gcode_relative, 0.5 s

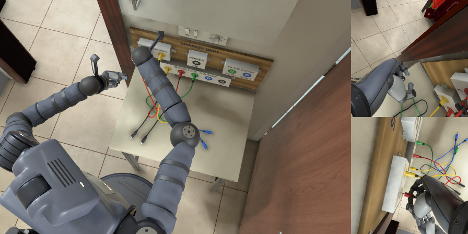R 620 193 195, 26 74 -62, 13 -66 -74, 0, tips 15 38 105, 19 58 107, 7 45 63, -10 43 56, -22 42 51. L 543 239 106, 67 -56 -48, -14 -74 66, 11, tips 17 -29 107, 17 -65 108, 7 -43 74, -10 -40 66, -21 -39 59. Base. Camera 150 -266 1368, 26 17 -95, 54 -84 0

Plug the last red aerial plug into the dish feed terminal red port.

T1 G91 G1 X11.2 Y4.3 Z1.2 A-0.8 B1.2 C-4.8 S0.0
T1 M100 (thumb) 0.6 1.7 0.1
T1 M100 (index) 0.8 -1.2 -1.1
T2 G91 G1 X0.0 Y0.0 Z0.0 A0.0 B0.0 C0.0 S10.5
